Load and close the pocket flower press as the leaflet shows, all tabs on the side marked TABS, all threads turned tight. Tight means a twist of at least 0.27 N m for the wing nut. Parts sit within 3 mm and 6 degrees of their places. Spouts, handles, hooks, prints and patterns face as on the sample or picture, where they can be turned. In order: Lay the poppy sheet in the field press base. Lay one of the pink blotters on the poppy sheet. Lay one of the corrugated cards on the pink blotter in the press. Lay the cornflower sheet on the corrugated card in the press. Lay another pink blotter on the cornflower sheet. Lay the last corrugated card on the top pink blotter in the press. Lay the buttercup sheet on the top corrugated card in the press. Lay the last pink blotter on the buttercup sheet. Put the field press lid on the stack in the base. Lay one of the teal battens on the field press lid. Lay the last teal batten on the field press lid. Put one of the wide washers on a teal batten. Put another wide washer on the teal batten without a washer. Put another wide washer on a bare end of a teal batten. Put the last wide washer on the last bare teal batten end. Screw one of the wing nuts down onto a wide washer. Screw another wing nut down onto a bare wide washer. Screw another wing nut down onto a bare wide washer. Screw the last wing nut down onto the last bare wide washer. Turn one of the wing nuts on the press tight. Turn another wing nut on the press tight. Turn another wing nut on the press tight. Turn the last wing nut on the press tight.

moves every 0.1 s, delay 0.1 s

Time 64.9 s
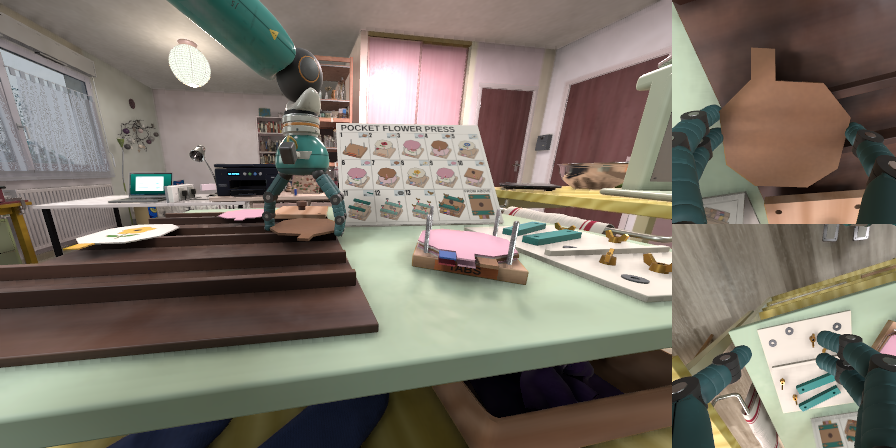C513 R611481289500600500400500510060t500461645i512538646m488538646e634444222 L486522343500600500402500518113t500566646i512436647m488436647e432432301

L505461499
L511458496500501500500
L526471490500504500500
L542489484499506500500
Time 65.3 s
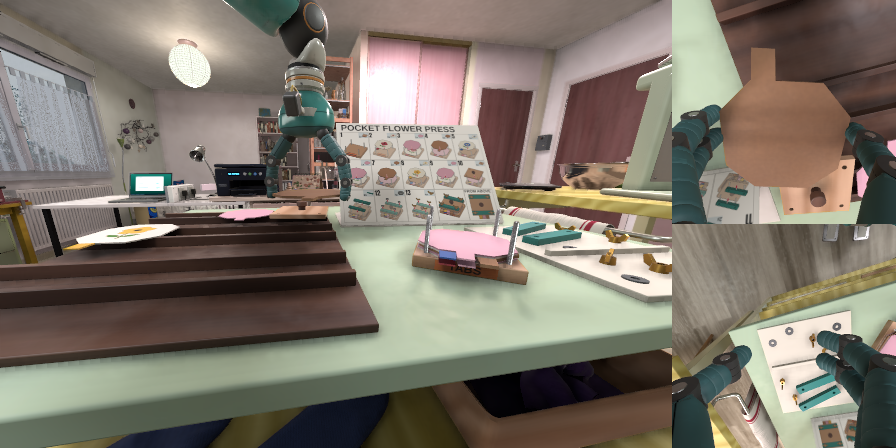C513 R611481289500600500400500510060t500461645i512538646m488538646e634444222 L490505342500600501402500520113t500566646i512436647m488436647e432425298

L549499482499506501500
L549500481500506500500
L549500481500506500500
L549500482500507500500
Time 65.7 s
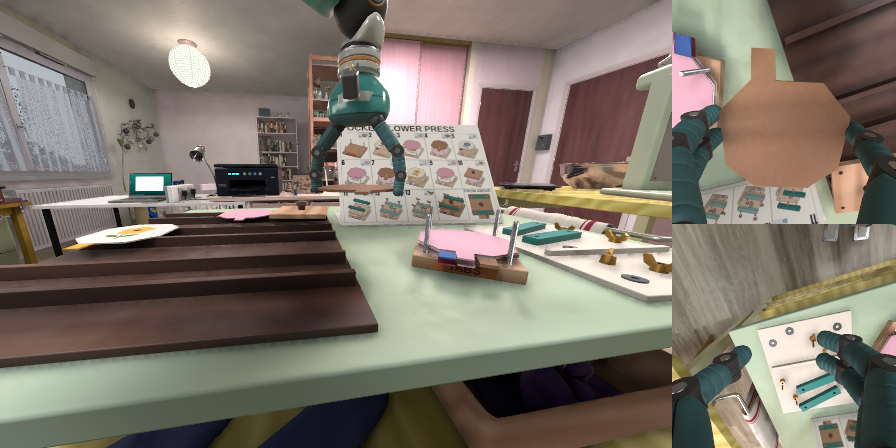C513 R614482297500600500400500508060t500461645i512538646m488538646e638445229 L512504339500600500404500527113t500566646i512436647m488436647e448425302

L549500482500507499500
L549500481500506499500
L548501481500506500500
L545503483501506500500
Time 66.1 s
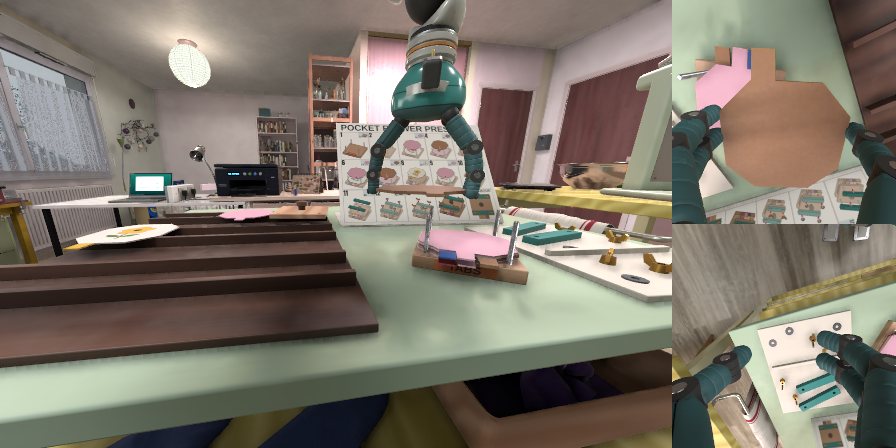C513 R611481289500600500400500510060t500461645i512538646m488538646e634444222 L532504324499600499408500538113t500566646i512436647m488436647e463428296

L533508488501505499500
L519513493500503499500
L508509497
hold
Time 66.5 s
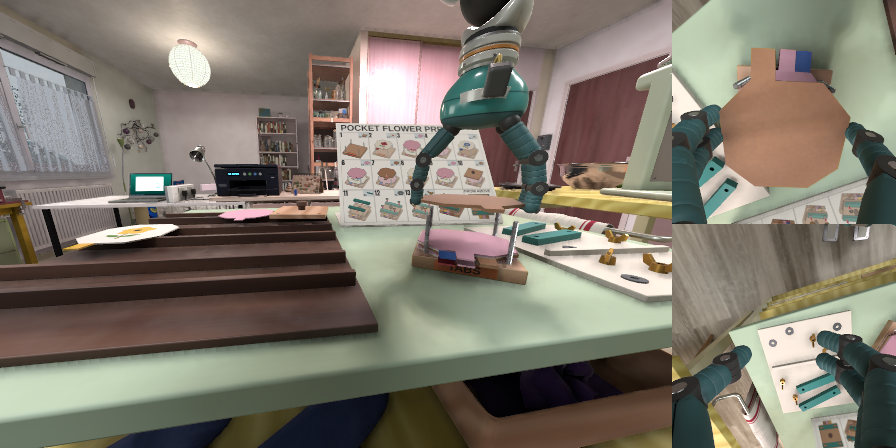C513 R611481289500600500400500510060t500461645i512538646m488538646e634444222 L545508320500600500410500544113t500566646i512436647m488436647e476433293

hold
hold
L499506500
L499512500
L499513500
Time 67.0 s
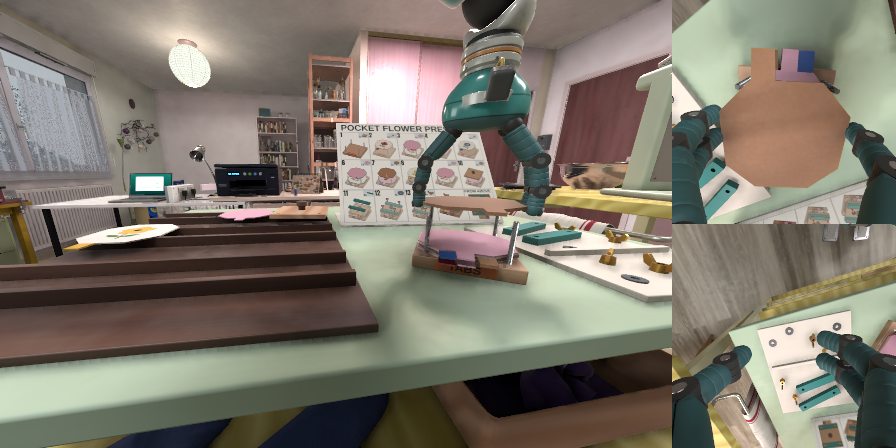C513 R611481289500600500400500510060t500461645i512538646m488538646e634444222 L545509319500600500410500544113t500566646i512436647m488436647e476434293

L500512500
L500513500e503502499
L500514500e505504500
L500515500
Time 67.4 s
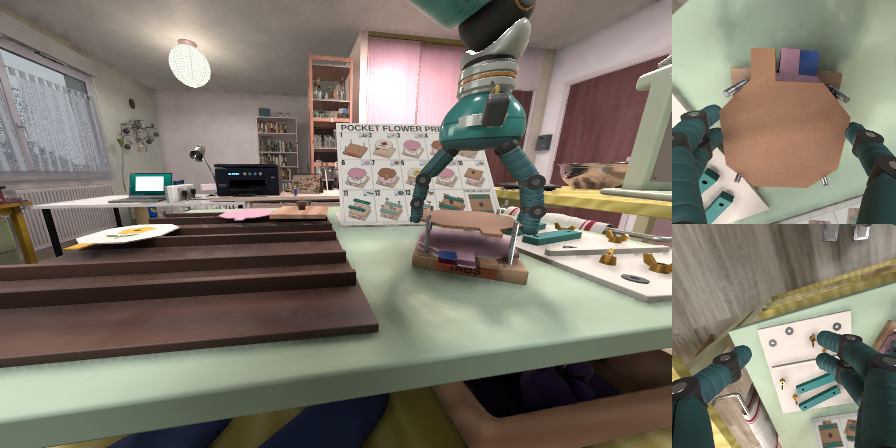C513 R611481289500600500400500510060t500461645i512538646m488538646e634444222 L545515320500600500410500544113t500566646i512436647m488436647e477436294

L500516500
L500510500
Lm500506501
hold
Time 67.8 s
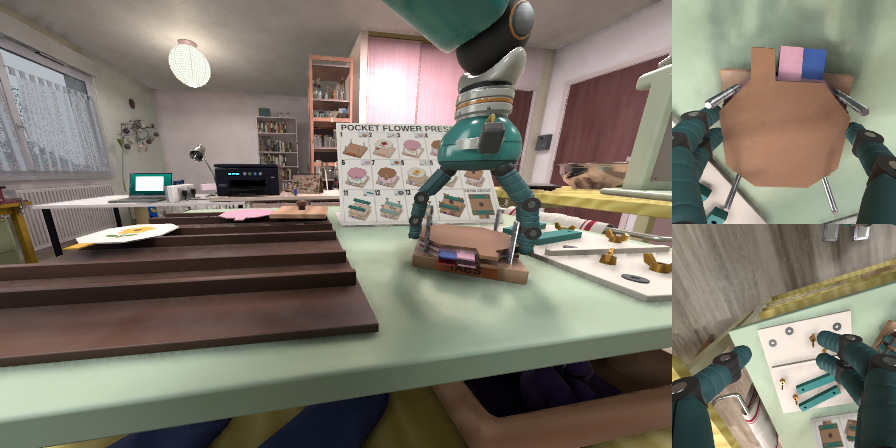C513 R614482297500600500400500508060t500461645i512538646m488538646e638445229 L547521326500600500409500542113t500566646i512436647m488436647e480438300

hold
Lt500498500i500501500m500503500
Lt500499500i500499500m500499500
Lt500501500i500498500m500498500
Lt500503500i500497500m500497500
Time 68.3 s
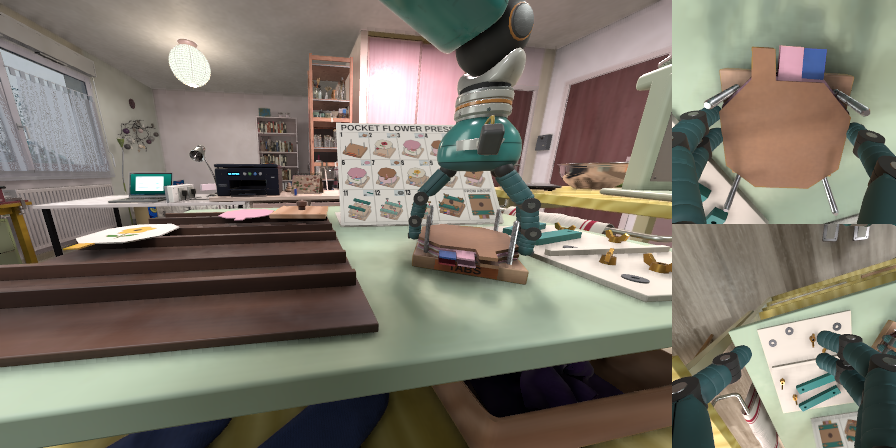C513 R614482297500600500400500508060t500461645i512538646m488538646e638445230 L547521326500600500409500542114t500567646i512435647m488435646e480438300

Lt500504500i500496500m500497500
Li500498500m500496500
Li500499500
Li500499499
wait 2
Li500499500
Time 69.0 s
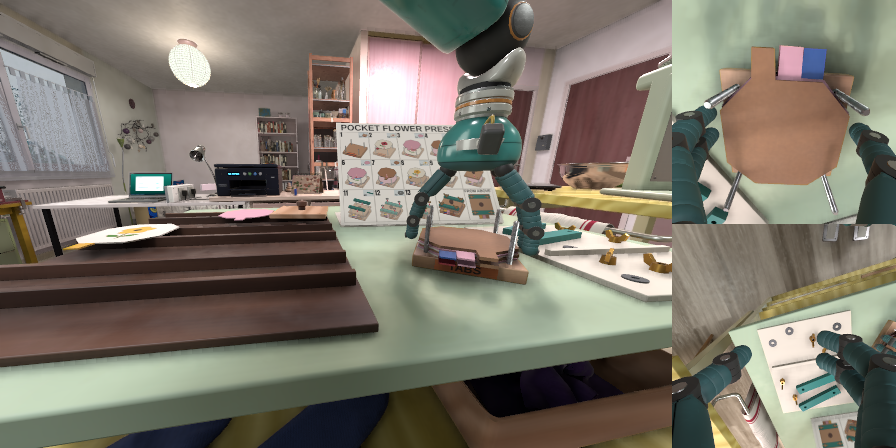C513 R614482297500600500400500508060t500461645i512538646m488538646e638445230 L547521326500600500409500542124t500571645i512430646m488430646e480438300

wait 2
L500487500
L498473500
L491465501500504500500
L481466502500511501500
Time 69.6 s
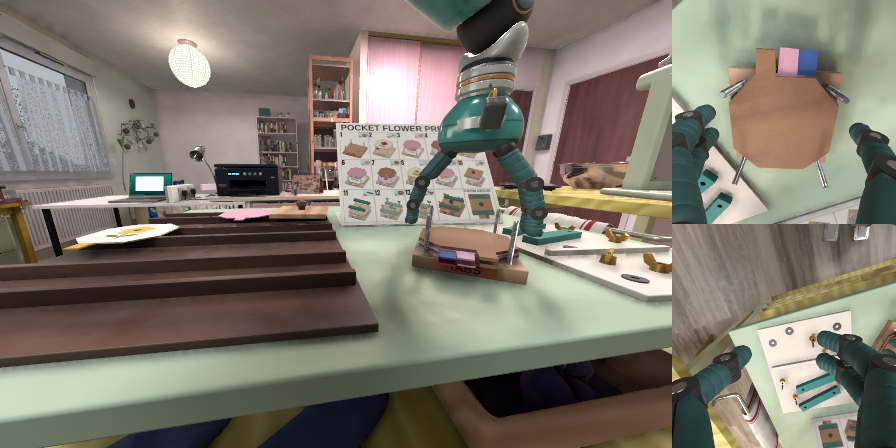C513 R614482296500600500400500508060t500461645i512538646m488538646e638445229 L546513326500600500410500543124t500571645i512430647m488430646e479435299

L466479505500518501500
L454493506500525500500
L448500506500528500500
L448501505500529500500
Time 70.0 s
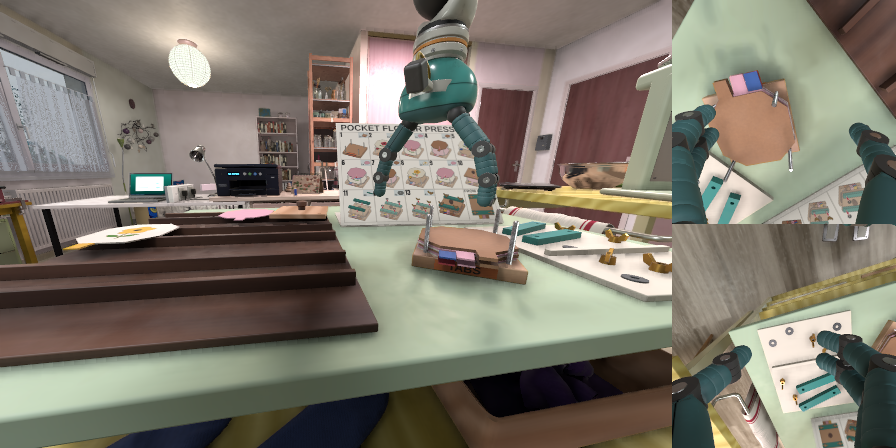C513 R614482297500600500400500508060t500461645i512538646m488538646e638445230 L532506327500600500424500565124t500571645i512430647m488430646e465428301

L449501505499529500500
L449500506499529501500
L449500506500530501500
L449500506500530500500
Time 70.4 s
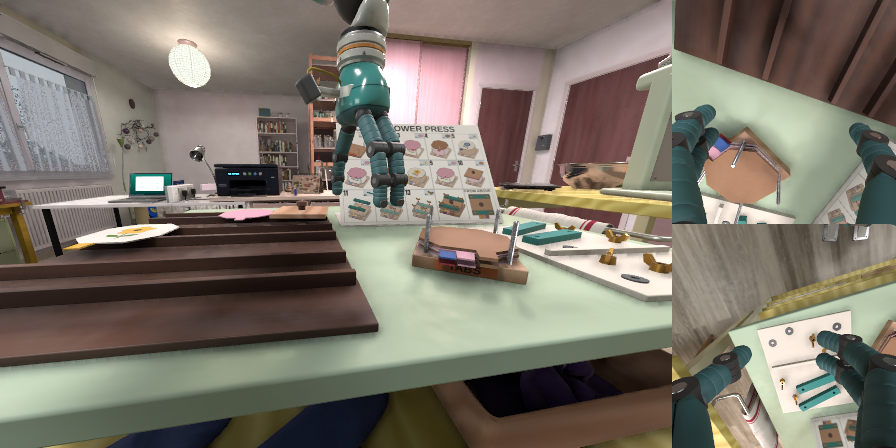C513 R614482297500600500400500508060t500461645i512538646m488538646e638445229 L507506330500600500464500593124t500571645i512430647m488430646e442427303

L449500506500529500500e454503493
L449501506500528500500e457504491
L449500505500527501500
L449500505500528501500
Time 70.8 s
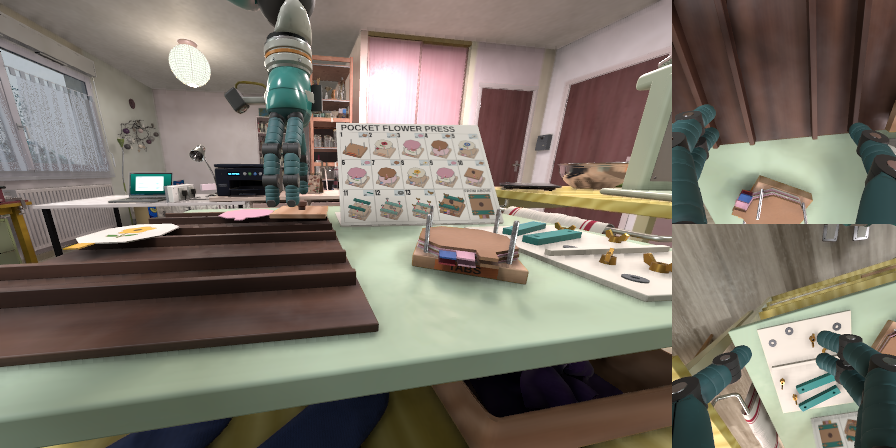C513 R614482297500600500400500508060t500461645i512538646m488538646e638445230 L484506333501600501507499600124t500571645i512430647m488430646e421428300

L449500506499528500500
L449500506499528500500
L450500506500529501500e466508481
L449500506500529501500e468507479
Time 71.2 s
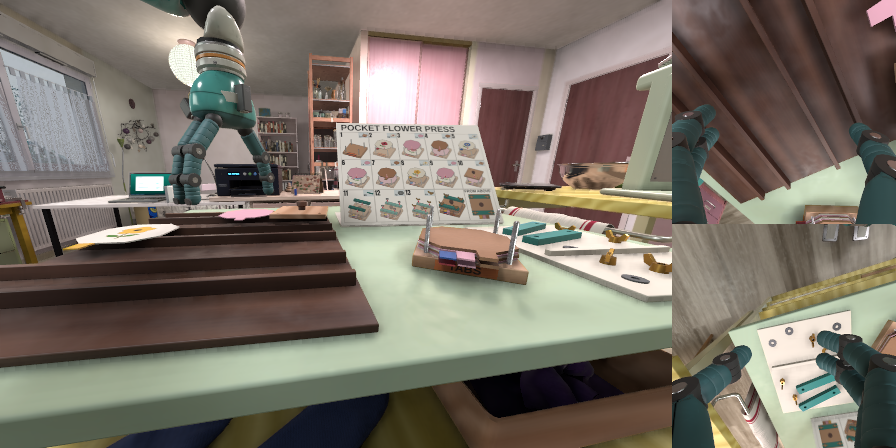C513 R611481289500600500400500510060t500461645i512538646m488538646e634444222 L459505330501600500550500587124t500571645i512430647m488430646e399433290

L449500506500530500500e470509479
L450500506500530500500e472510479
L449500506500529500500e475510479
L449500506500529500500e478508479
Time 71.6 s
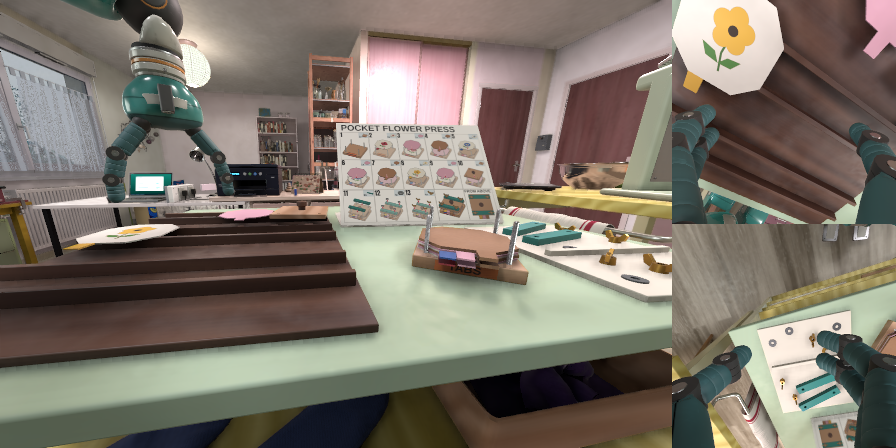C513 R611481289500600500400500510060t500461645i512538646m488538646e634444222 L437505333501600500583499556124t500571645i512430647m488430646e386437281

L449502505500529501500
L453503505500527501500
L466508504500519500500
L480512503500511500500
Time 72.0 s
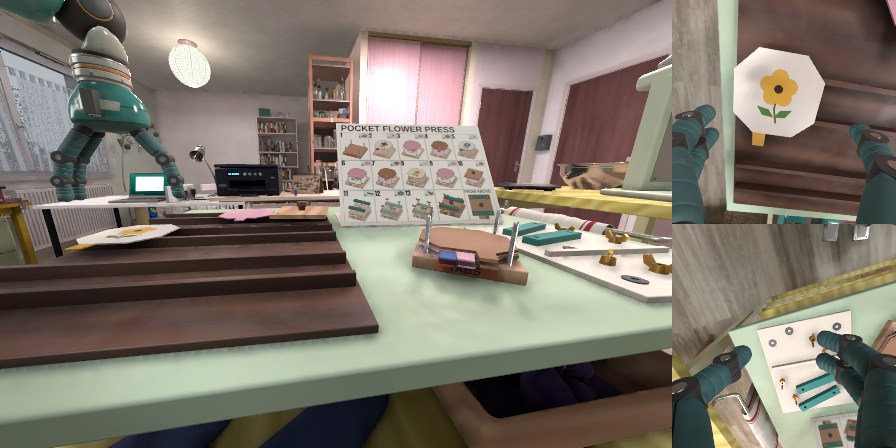C513 R611482289500600500400500510060t500461645i512538646m488538646e634444222 L415507336500600500598500519124t500571645i512430647m488430646e377441272

L492509502500505501500
hold
L500500500
hold
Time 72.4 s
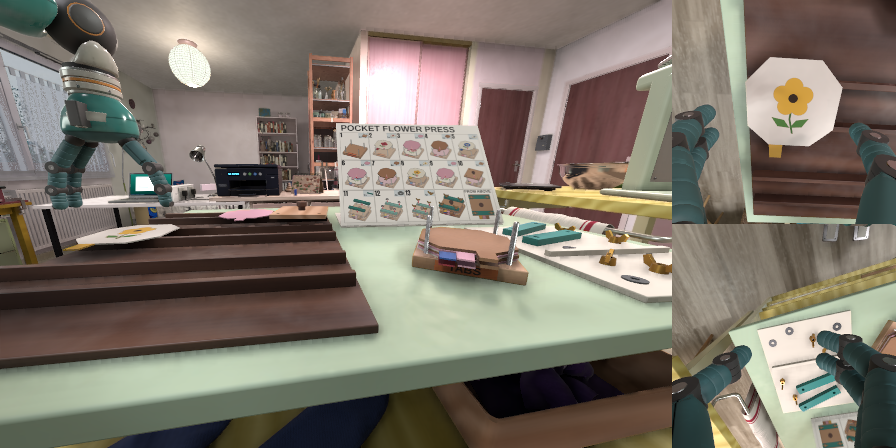C513 R611482289500600500400500510060t500461645i512538646m488538646e634444221 L412510337500600500599500512124t500571645i512430647m488430646e376443271

L501502500
L504511500500501499500
L506521500
L506524500
L504521499
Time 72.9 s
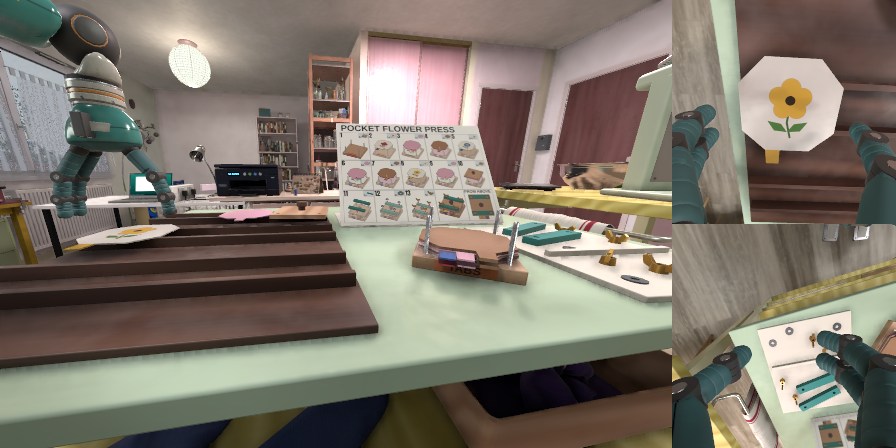C513 R611482289500600500400500510060t500461645i512538646m488538646e634444222 L413514337501600500599499511124t500571645i512430647m488430646e376444272

L502517499
L501513500
L500507500
hold
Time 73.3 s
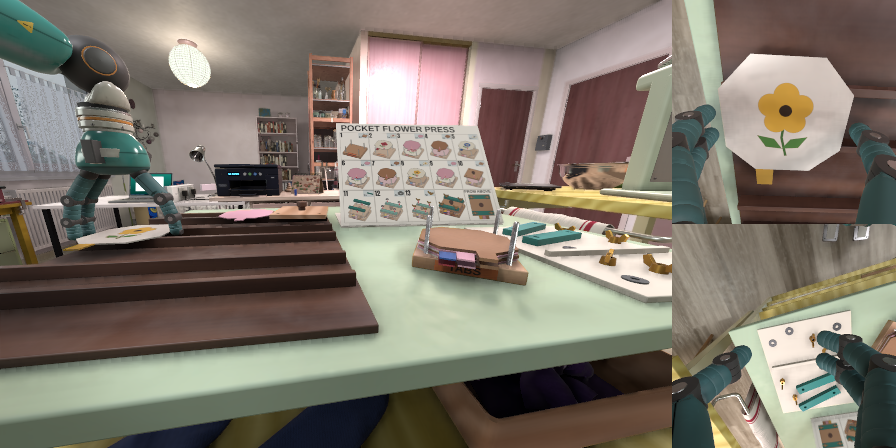C513 R611482289500600500400500510060t500461645i512538646m488538646e634444222 L415522336501600500599499511124t500571645i512430647m488430646e377446274

L500500500
hold
Lt500495500i500504500m500505500
Li500505500m500506500
Lt500495500i500505500m500506500
Lt500497500i500504500
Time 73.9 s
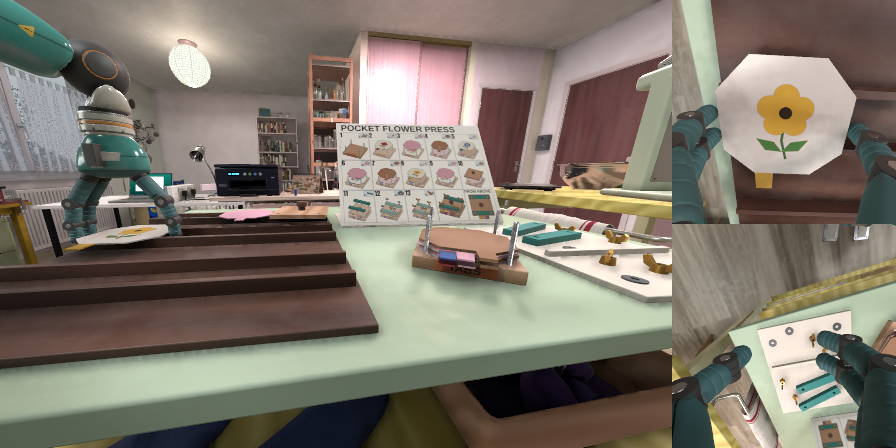C513 R611482289500600500400500510060t500461645i512538646m488538646e634444222 L415523336501600500599499511116t500567646i512433647m488434646e377446274

Lt500500501i500501501m500502501
Lt500499501i500502501m500503501
Lm500503501
Lt500498500i500502500
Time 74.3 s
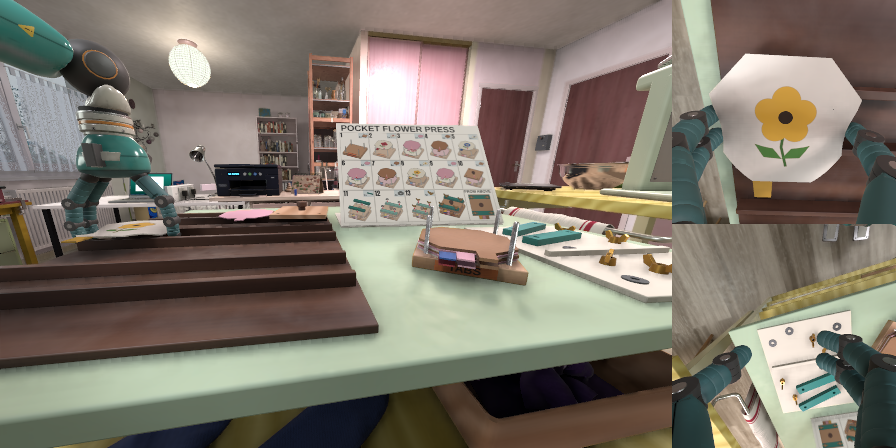C513 R611482289500600500400500510060t500461645i512538646m488538646e634444222 L415523336501600500599499511113t500566646i512436647m488437647e377446274

Lm500502500
hold
Lt500499500i500501500
L500498500t500498500
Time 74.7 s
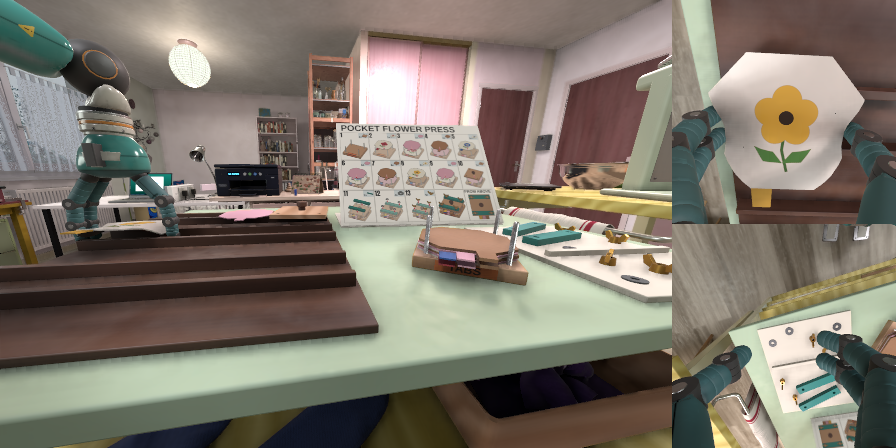C513 R611482289500600500400500510060t500461645i512538646m488538646e634444222 L415523336501600500599499511109t500564646i512438647m488439647e377446274

L500487500i500501500
L501474500i500501500e501490496
L504462500t500499500
L510457499500501501500
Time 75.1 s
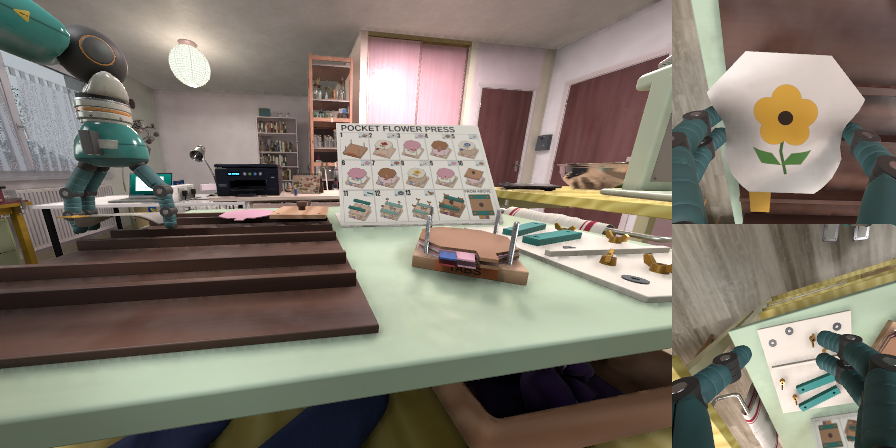C513 R611482289500600500400500510060t500461645i512538646m488538646e634444222 L415517336501600500599499511107t500563646i512439647m488439647e377444273

L526470497500504501500
L543488496500506500500t500501500m500499500
L551498496500506500500
L553501495500506500500i500499500e523491522
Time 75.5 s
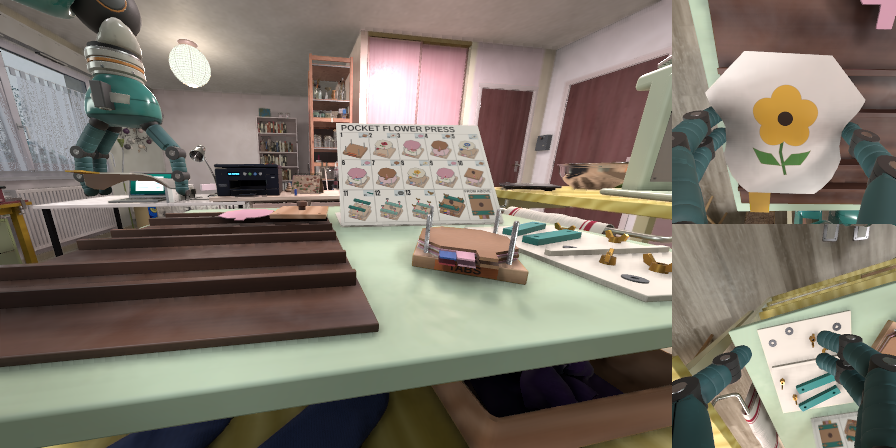C513 R614482297500600500400500508060t500461645i512538646m488538646e638445230 L428504339500600500600500508106t500562646i512439647m488439647e383440279

L552501495500507500500e525491522
L551499495500507499500e527492522
L552500495499506499500
L552500495500506500500
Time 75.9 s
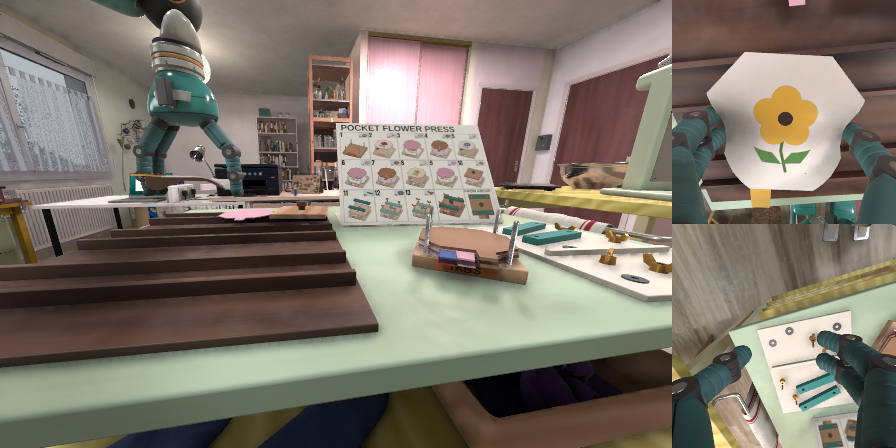C513 R614482297500600500400500508060t500461645i512538646m488538646e638445230 L451504337500600500600500498108t500563646i512438647m488439647e394436289

L552501495500506500500
L551500495500507499500e536495519
L551500495500507499500e538495517
L551499495500506500500e540497516
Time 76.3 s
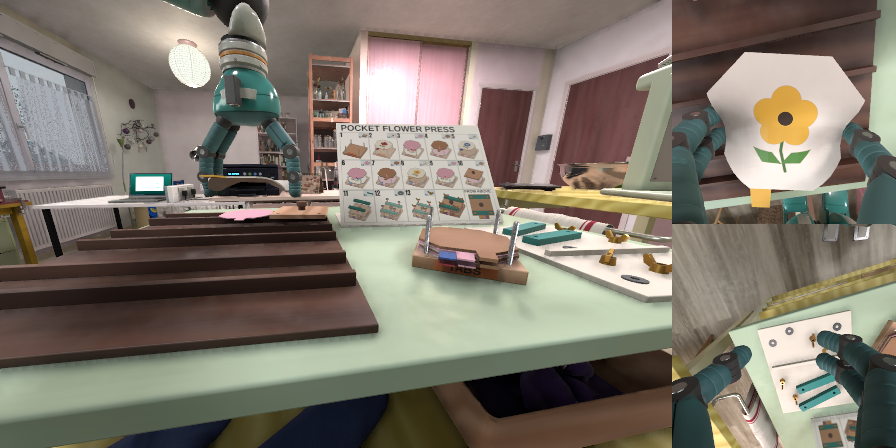C513 R611482289500600500400500510060t500461645i512538646m488538646e634444222 L472504330500600500599500486108t500563646i512438647m488439647e406434295

L551499495500506500500e541499514
L552500495500507499500e543500512
L552500495500506499500e544502510
L552499496501506499500e546502507
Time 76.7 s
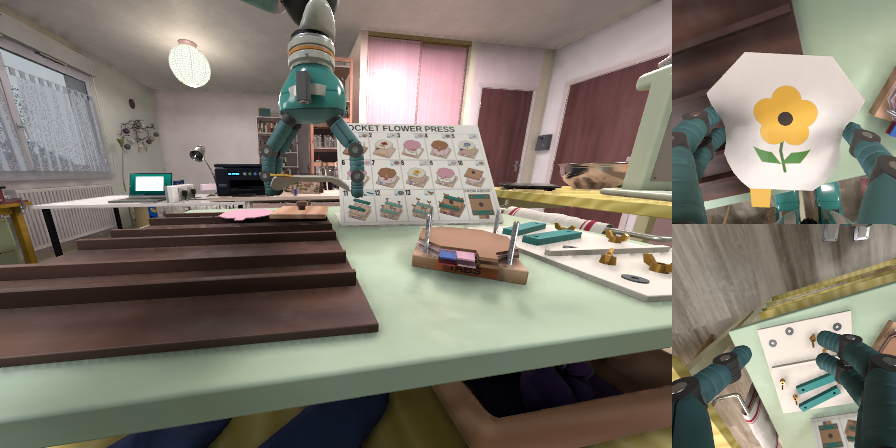C513 R614482297500600500400500508060t500461645i512538646m488538646e638445230 L497505332500600499598500478108t500563646i512438647m488439647e428434305

L551500495500507500500e547503504
L551500495500507500500
L551500495500506499500
L551501495500506499500
